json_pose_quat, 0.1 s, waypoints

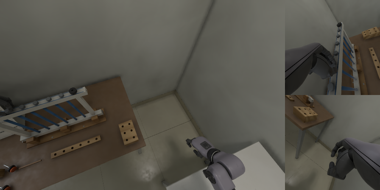R 289 -291 106, 0 0 -100, 94 35 0, 7, tips 16 31 108, 22 62 110, 5 44 74, -11 40 66, -27 38 59. L 500 548 358, 4 -2 -100, -70 71 -4, 10, tips 15 -34 124, 21 -58 125, 5 -60 125, -12 -43 56, -28 -41 51. Base. Head -6 60. Camera 227 -7 854, 50 -6 -86, -11 -99 0
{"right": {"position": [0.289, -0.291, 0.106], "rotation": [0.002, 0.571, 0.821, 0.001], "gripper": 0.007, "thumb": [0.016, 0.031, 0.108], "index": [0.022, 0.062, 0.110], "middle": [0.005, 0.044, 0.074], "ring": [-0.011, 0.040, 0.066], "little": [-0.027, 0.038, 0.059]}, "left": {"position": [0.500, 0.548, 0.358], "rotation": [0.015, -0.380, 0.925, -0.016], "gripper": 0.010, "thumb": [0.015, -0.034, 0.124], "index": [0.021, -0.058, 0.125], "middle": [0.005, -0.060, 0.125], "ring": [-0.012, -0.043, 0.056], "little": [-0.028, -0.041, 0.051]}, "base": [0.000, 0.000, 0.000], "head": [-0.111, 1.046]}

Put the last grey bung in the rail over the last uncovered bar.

{"right": {"position": [0.288, -0.292, 0.106], "rotation": [0.002, 0.571, 0.821, 0.000], "thumb": [0.015, 0.030, 0.108], "index": [0.022, 0.061, 0.110]}, "left": {"position": [0.498, 0.548, 0.358], "rotation": [0.011, -0.381, 0.924, -0.014], "gripper": 0.000, "thumb": [0.016, -0.052, 0.118], "index": [0.020, -0.049, 0.122], "middle": [0.005, -0.047, 0.119], "ring": [-0.011, -0.041, 0.057], "little": [-0.027, -0.040, 0.051]}, "head": [-0.108, 1.046]}
